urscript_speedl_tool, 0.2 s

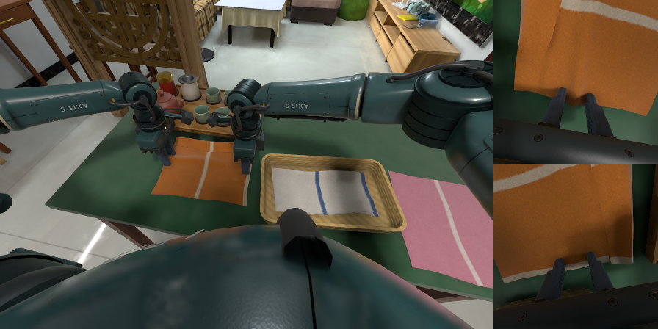R -1 442 348, 0 100 0, 11 0 99, 35. L -225 442 375, 0 100 -1, -11 -1 -99, 30. Base. Head 12 52. Camera 456, 0 79 62, 100 0 0

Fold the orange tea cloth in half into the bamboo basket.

speedl(in_tool([0.000, 0.000, -0.015, 0.00, 0.00, 0.00]), a=5) # right
rq_move(149) # right
speedl(in_tool([0.000, 0.000, 0.000, 0.03, 0.00, 0.00]), a=5) # left
rq_move(179) # left
set_base([0.000, 0.000, 0.00])
set_head([0.00, 0.00])
